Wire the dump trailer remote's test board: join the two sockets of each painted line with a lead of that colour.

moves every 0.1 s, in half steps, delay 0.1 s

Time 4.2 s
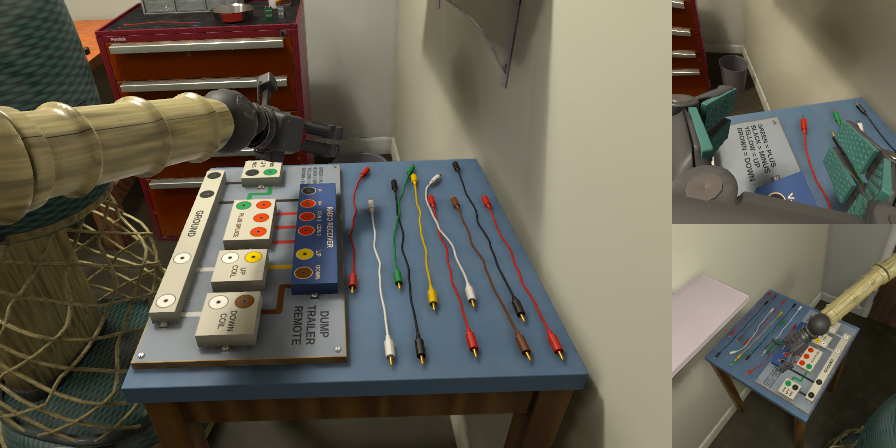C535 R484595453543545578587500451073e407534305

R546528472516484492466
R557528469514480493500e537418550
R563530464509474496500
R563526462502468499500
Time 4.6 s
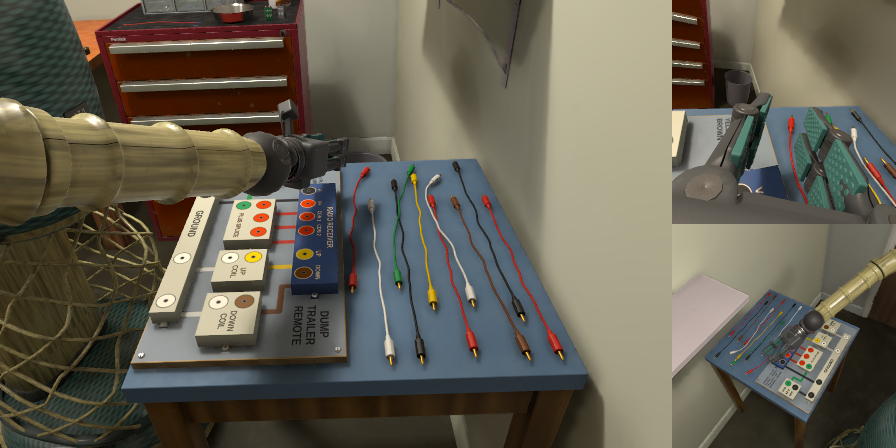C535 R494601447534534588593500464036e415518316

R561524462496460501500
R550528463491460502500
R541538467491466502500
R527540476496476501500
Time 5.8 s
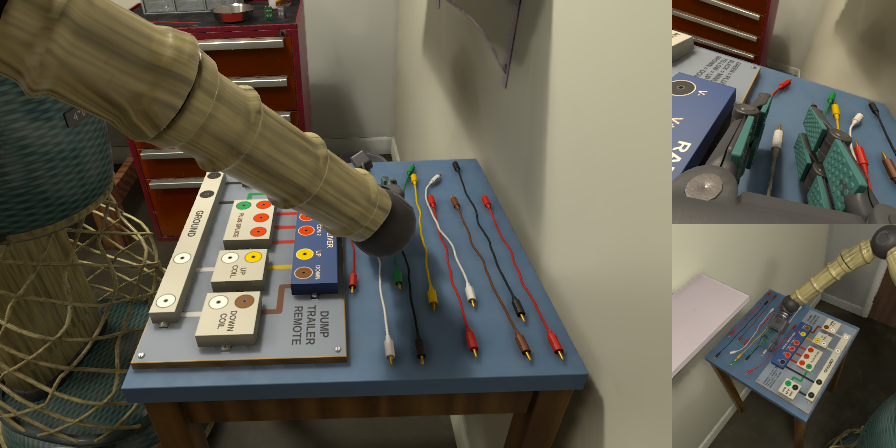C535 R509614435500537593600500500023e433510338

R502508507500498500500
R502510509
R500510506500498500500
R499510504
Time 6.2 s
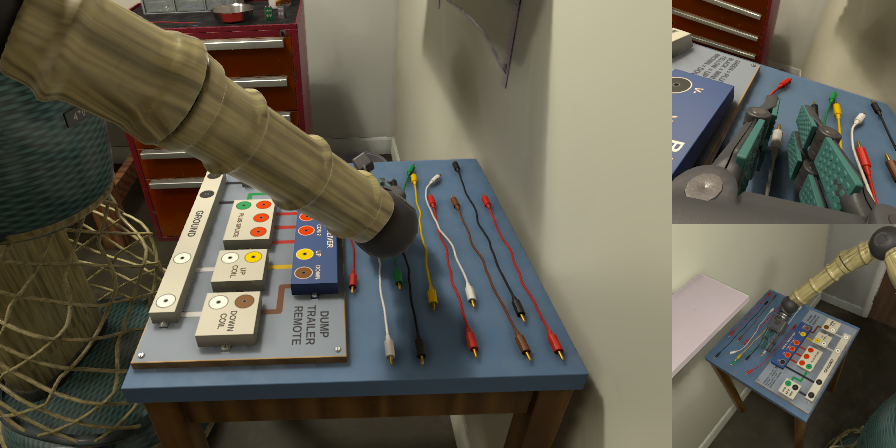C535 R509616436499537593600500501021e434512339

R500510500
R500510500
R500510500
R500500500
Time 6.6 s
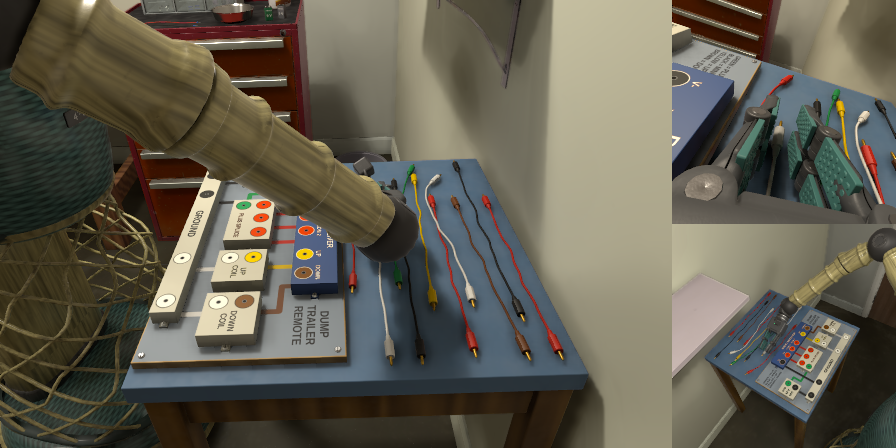C535 R509617436498537593600500502021e435513339

hold
hold
hold
R500500502
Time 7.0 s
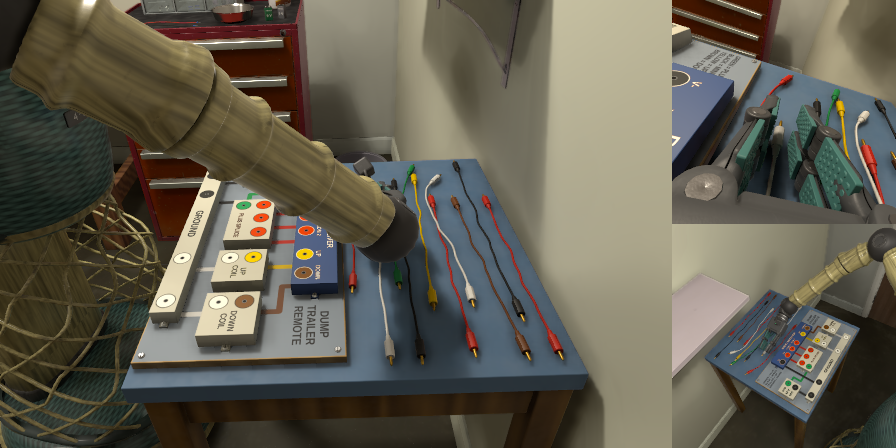C535 R509617436498537593600500502021e435513339

hold
R500500502498500500479
hold
hold
hold
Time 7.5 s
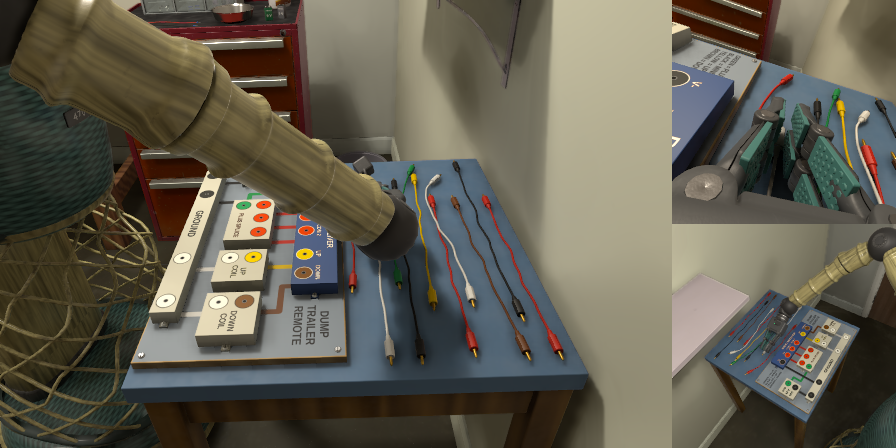C535 R509617437498538593600500502010e435513339

hold
hold
R493484504500510500500
R484468508500520500500
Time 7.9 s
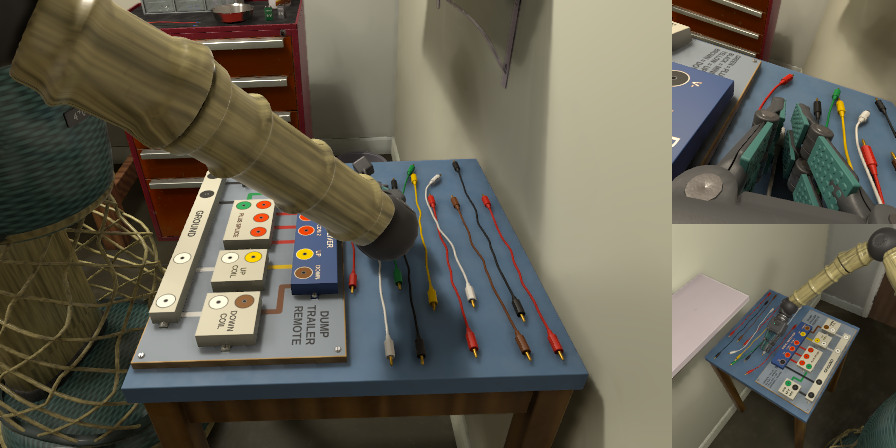C535 R509616437501538593600500499010e433512338

R470458503498534500500
R462460497496544501500
R454466486493546502500
R450474479491544504500
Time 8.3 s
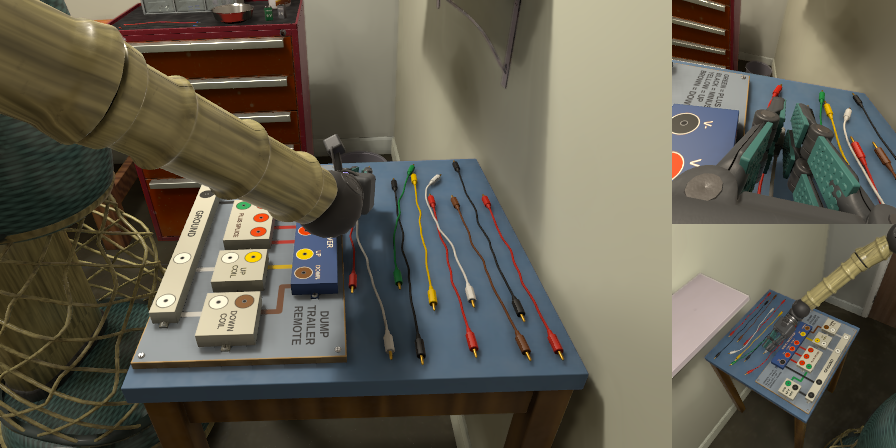C535 R501608436528541587595500470010e418508323

R450480477488542505500
R451484473486540507500
R450486467483536512500
R449486458477534517500
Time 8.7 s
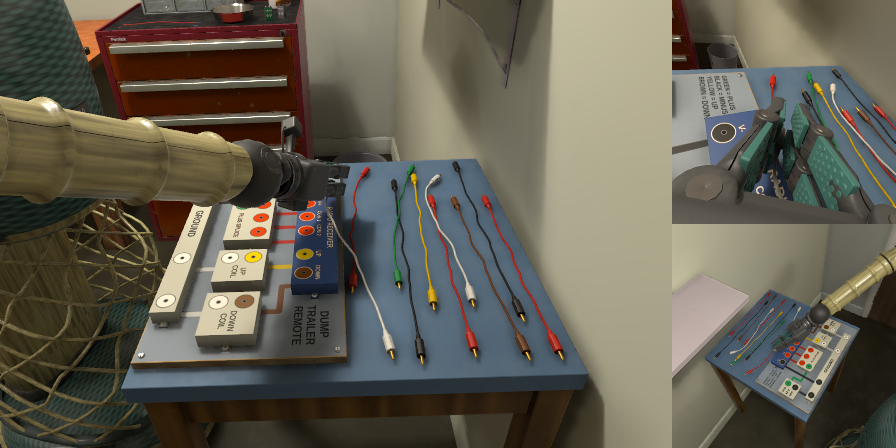C535 R490604430549551570582501443010e398520304

R446486452469530523500e447464483
R446486445466526529500e455432499
R452490445468518531500e470412519
R460492447468512531500e482408531
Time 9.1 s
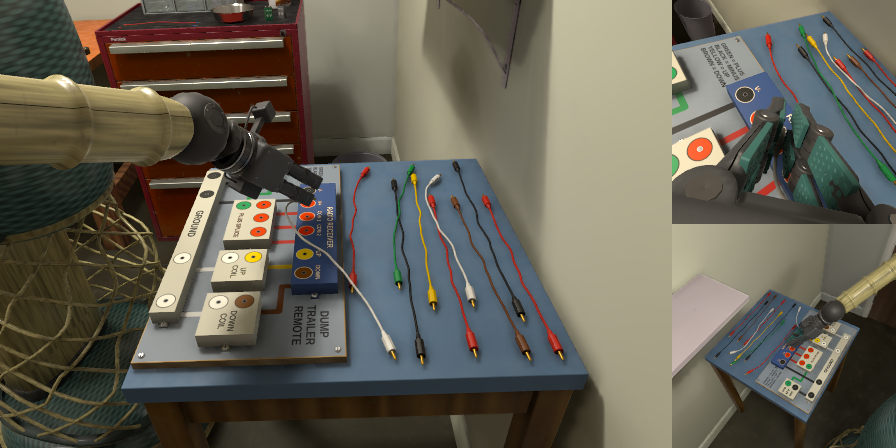C535 R478601419549574547569500428010e387510302

R466492444467508533500e487416534
R465492440467504535500e488432530
R464494431464500538500e495444528
R464496423461498542500e505452530
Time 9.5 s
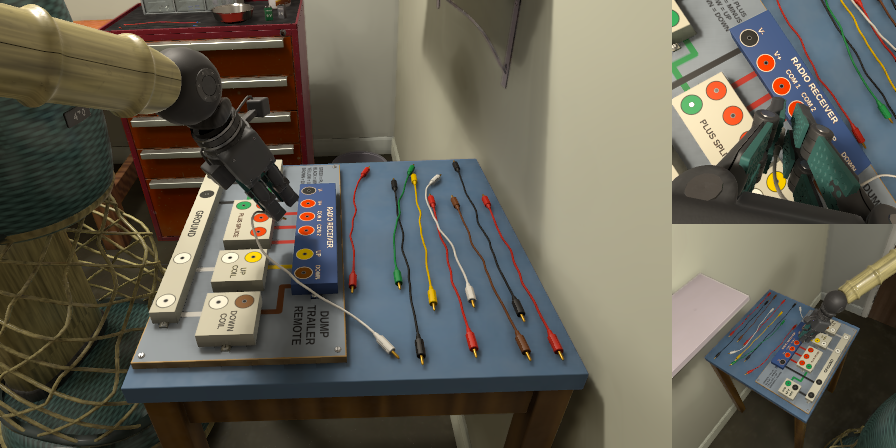C535 R469600406528592526567500426010e384496307

R463496419458494543500
R464498419456490543500
R468504420454486542500
R473510425455484540500
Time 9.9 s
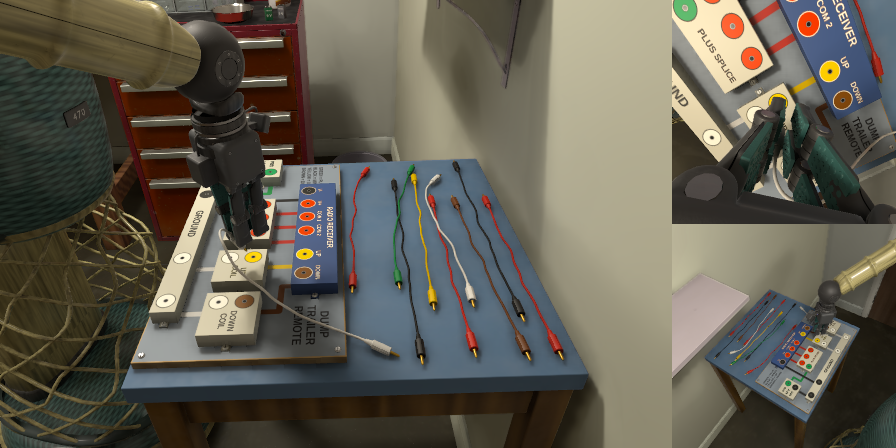C535 R460600388497600497572500431010e387488313

R482516440461482534500
R492518457467482525500
R500516473475484517500
R506512485485488509500
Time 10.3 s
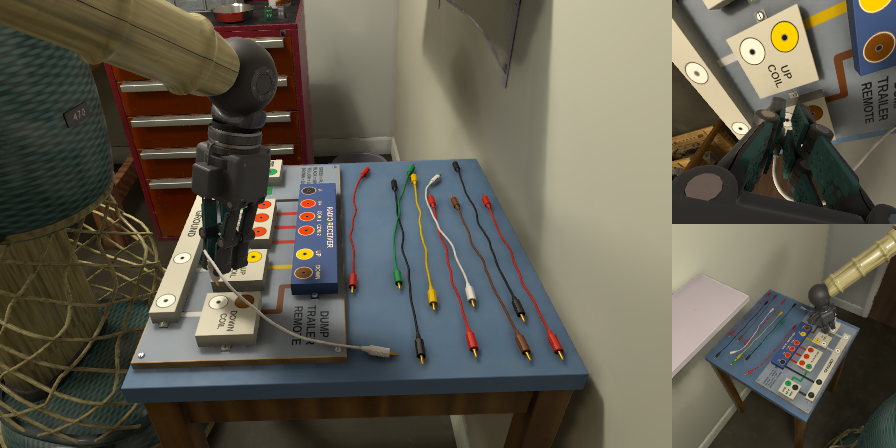C535 R457603378479594473581501441010e398483323

R506506493493494504500
hold
R502500500
hold
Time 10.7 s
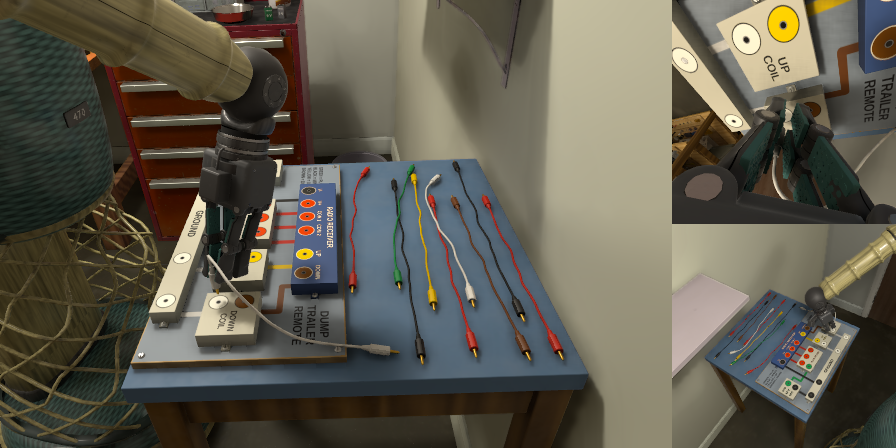C535 R458604378478593469582500443010e400483325

hold
hold
hold
hold
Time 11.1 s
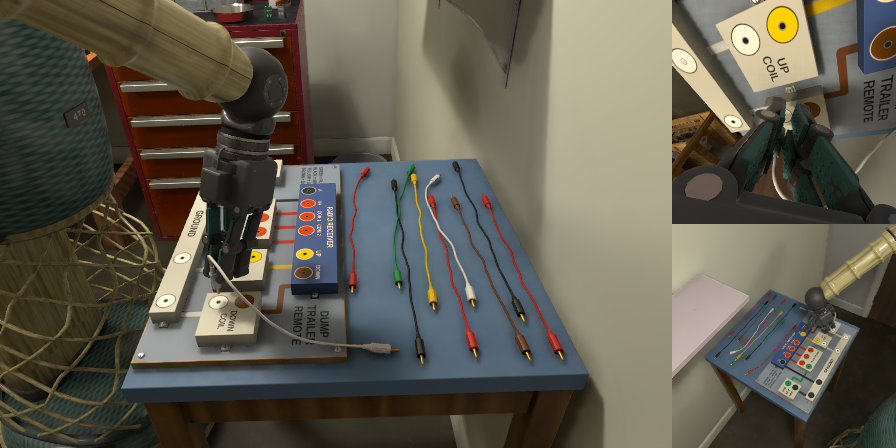C535 R458604378478593469582500443010e400483325

hold
hold
hold
hold
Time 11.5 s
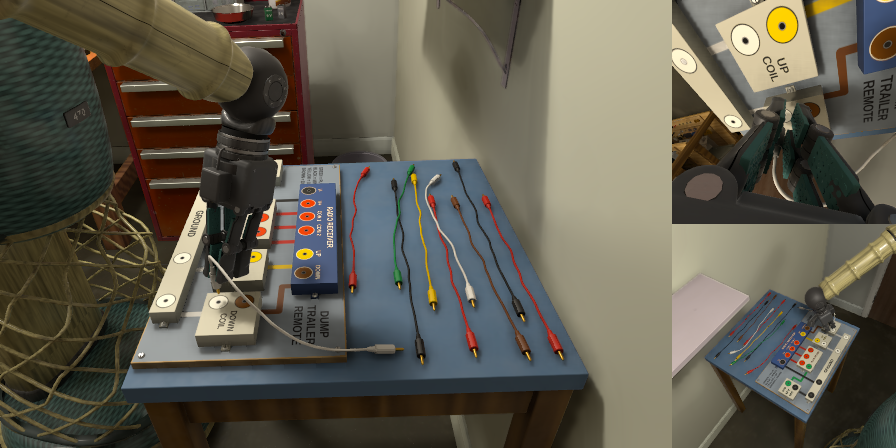C535 R458604378478593469582500443010e400483325

hold
hold
hold
hold
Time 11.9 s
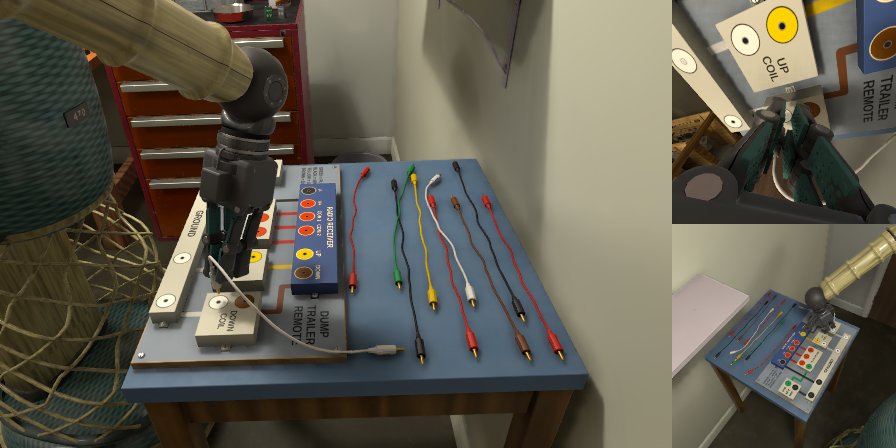C535 R458604378478593469582500443010e400483325

hold
hold
hold
hold
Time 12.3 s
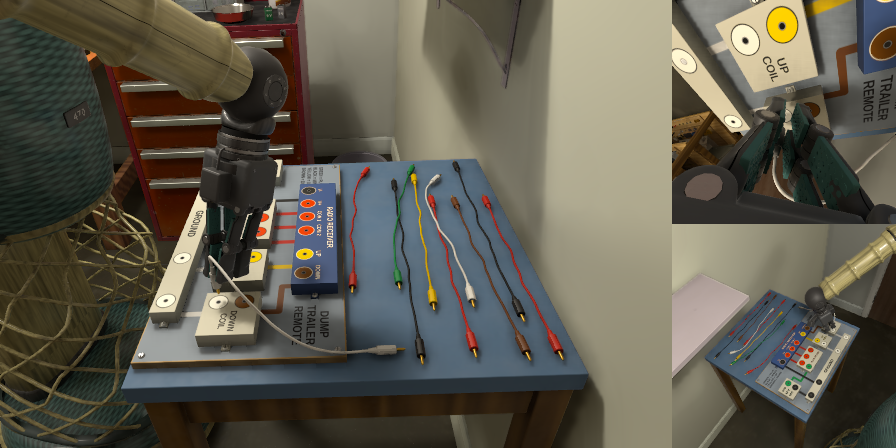C535 R458604378478593469582500443010e400483325

hold
hold
R500500500
R499504498
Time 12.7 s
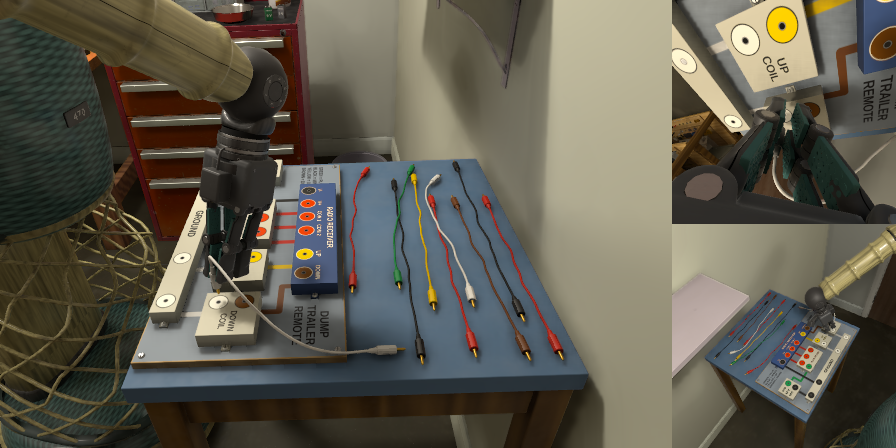C535 R458604378478593469582500443010e400483325

R499510498
R499512498
R499510498
R498510500
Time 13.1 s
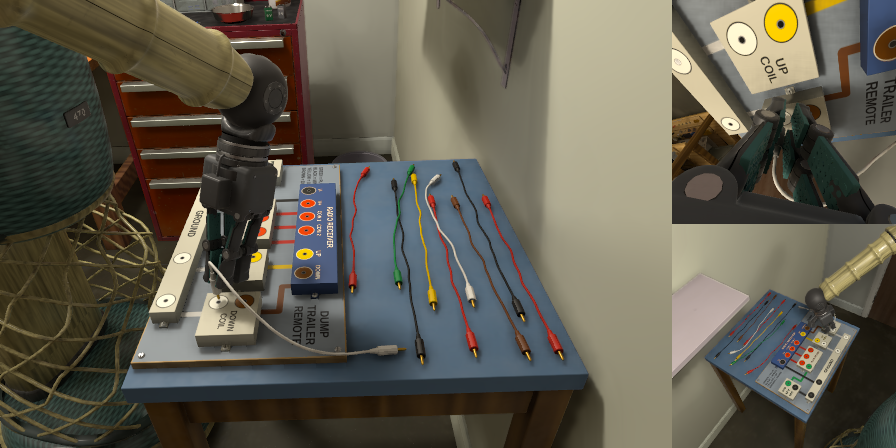C535 R458607377478593469582500443010e401484325

R500510500
R500512500
R500508500505500495500
R500500500518498486500
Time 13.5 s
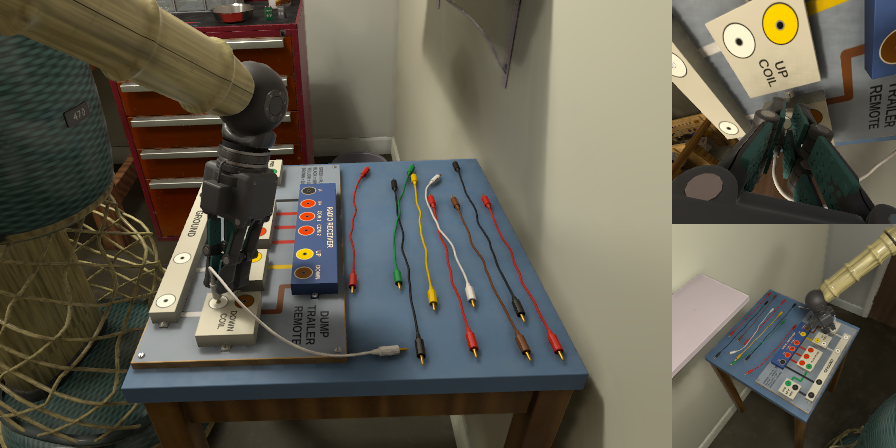C535 R457609377479593470582500443010e401485324

R500496498520500484500
R502500500508500494500
R505506503498500501500
R505510505
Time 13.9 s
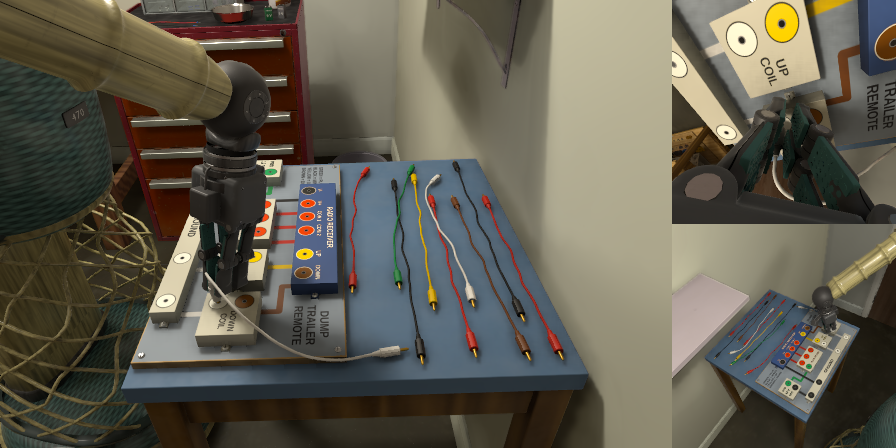C535 R457609376483596476582500443010e396486319

R503512503
R503516503
R503520503
R502524500
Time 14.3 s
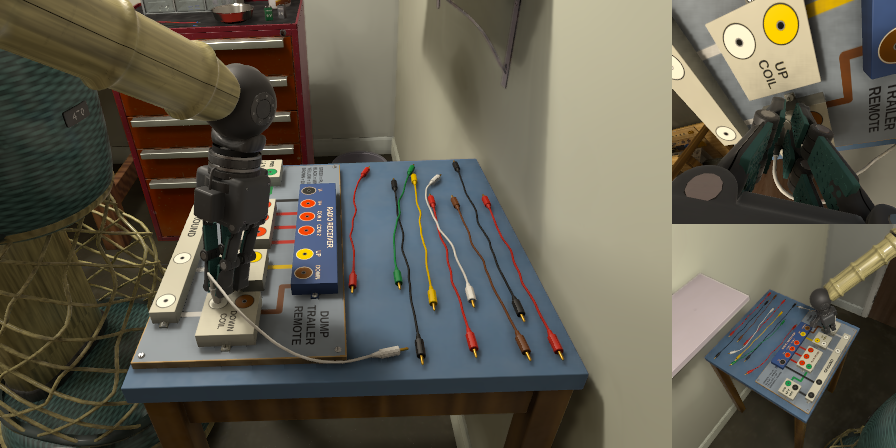C535 R457610377483595475582500443010e398487321

R502522500
R502500500502500499500
hold
hold
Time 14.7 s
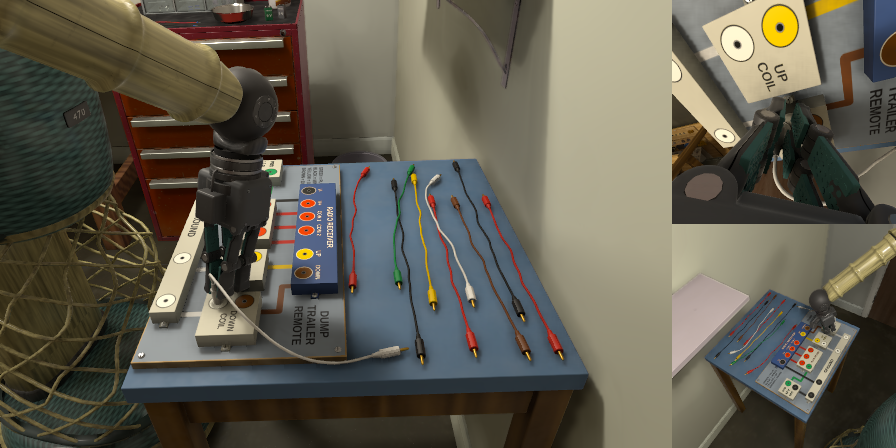C535 R457610377482595475582500443010e398487321

hold
hold
hold
R500500500500500500500
hold
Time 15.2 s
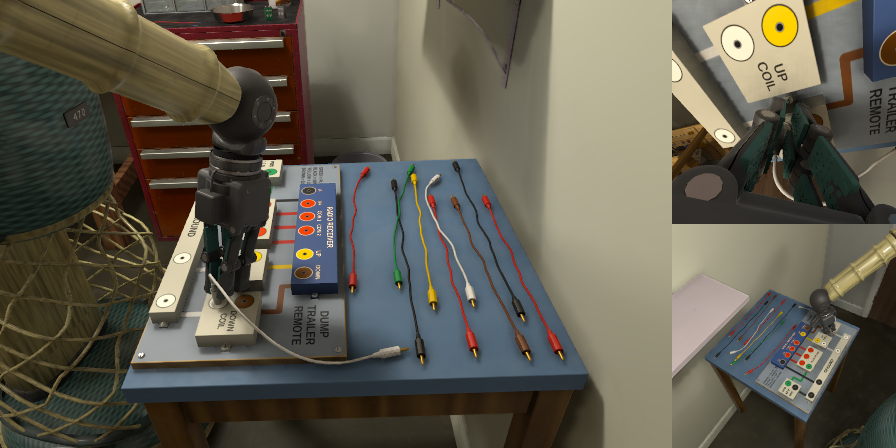C535 R457610377482595475582500443010e398487320

hold
hold
R500500500500500500510
hold
hold
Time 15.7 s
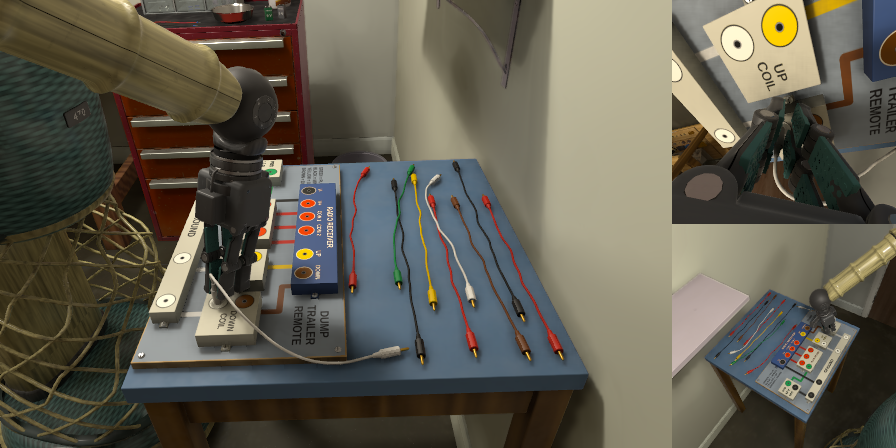C535 R457610377482595475582500443021e398487320

hold
R501492502500500498500
R506474508505502495500
R512448511508508494500
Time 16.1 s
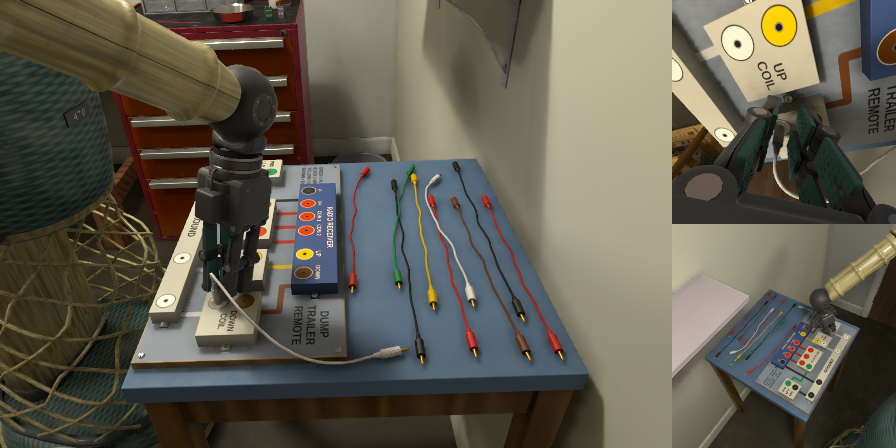C535 R458608377484596477582500442020e396486320

R518420511515518489500
R527406509521528483500
R531410501527536474500
R536424495531540468500
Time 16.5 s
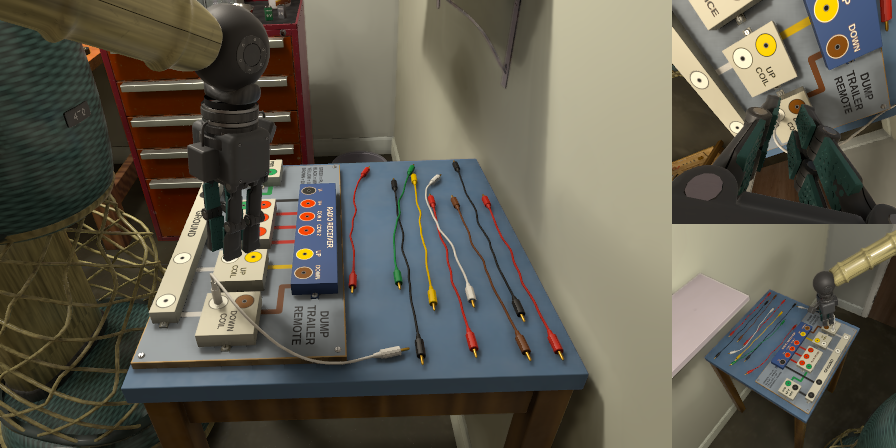C535 R463589379494600493569499428020e381484313

R540446487530540464500
R548472483529538460516
R555498479526536455500
R560518474524534454500
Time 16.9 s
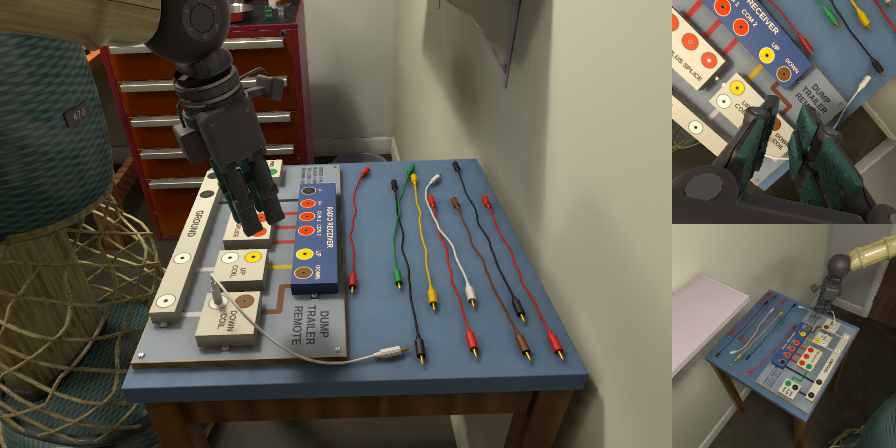C535 R473582375524596512545499411037e365492302

R565536469520530453500
R568546465515526454500e485554469
R564546466513520458500
R557544469511516464500
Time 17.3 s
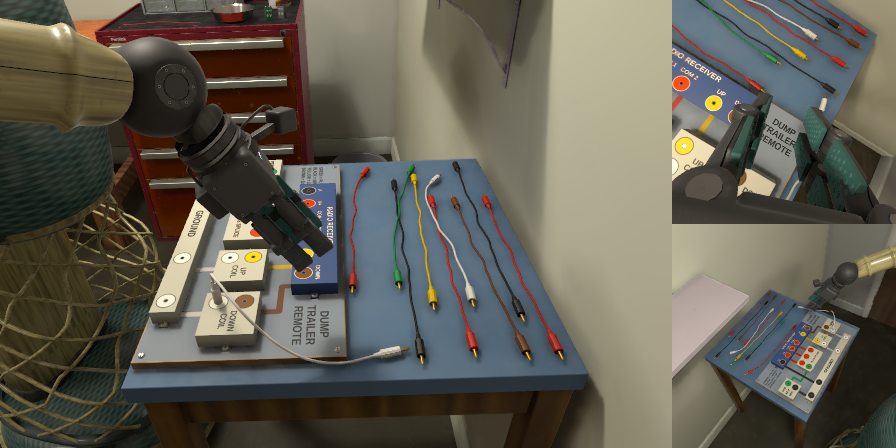C535 R488590367556581515526500404036e361502296

R552542472508514467500
R550542471506512468500
R547544470504508468500
R543548469503506470500e504590474
